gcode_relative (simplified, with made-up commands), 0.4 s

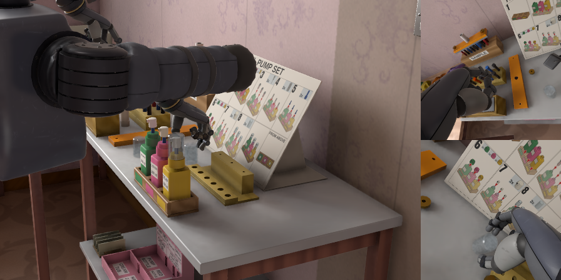R 546 94 866, 1 0 -100, 98 -21 1, 44, tips 15 17 125, 24 76 125, 6 77 125, -10 40 66, -22 39 59. L 441 331 1073, 0 0 -100, -100 -8 0, 0, tips 33 -78 95, 29 -110 121, 5 -41 64, -10 -38 59, -22 -37 55. Base. Camera -430 -1013 1413, 65 68 -34, 73 -68 1

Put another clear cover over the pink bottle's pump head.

T1 G91 G1 X0.0 Y0.0 Z0.0 A0.0 B0.0 C0.0 S31.0
T1 M100 (thumb) -1.0 7.7 0.0
T1 M100 (index) 0.0 -7.2 0.0
T1 M100 (middle) -0.1 -7.9 0.0
